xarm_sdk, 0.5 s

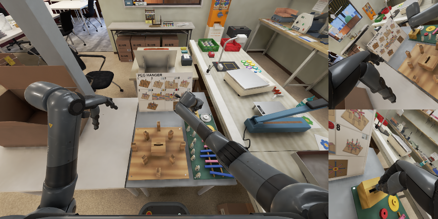R 696 -207 115, 4 -5 -100, 65 -76 7, 0, tips 17 39 124, 24 51 124, 6 54 125, -13 41 62. L 460 254 342, -1 1 -100, -94 34 1, 96, tips 17 13 122, 29 -106 123, 6 -107 125, -18 -107 121. Base. Head 0 49. Camera 129 0 759, 66 0 -75, 0 -100 0
right.set_servo_cartesian([695.8, -206.8, 115.3, 176.1, 0.2, 40.5])
right.set_gripper_position(0)
right.move_thumb(16.8, 38.5, 123.6)
right.move_index(23.8, 50.9, 124.5)
right.move_middle(5.6, 54.5, 124.8)
right.move_ring(-13.2, 40.6, 61.8)
left.set_servo_cartesian([459.7, 254.0, 342.0, 179.3, 0.1, -109.6])
left.set_gripper_position(850)
left.move_thumb(16.9, 12.6, 122.0)
left.move_index(29.1, -106.0, 123.5)
left.move_middle(5.6, -106.9, 124.6)
left.move_ring(-18.0, -107.0, 121.0)
base.move(0.0, 0.0, 0.0)
head.move(-0.1, 48.6)

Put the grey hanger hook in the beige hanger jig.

right.set_servo_cartesian([696.3, -206.9, 123.7, 176.3, 0.0, 42.6])
right.move_thumb(17.0, 43.4, 122.7)
right.move_index(23.9, 49.0, 123.8)
right.move_middle(5.6, 51.4, 123.5)
right.move_ring(-13.2, 40.6, 61.7)
left.set_servo_cartesian([459.4, 253.5, 342.3, 179.3, 0.1, -109.6])
base.move(0.1, 0.0, 0.0)
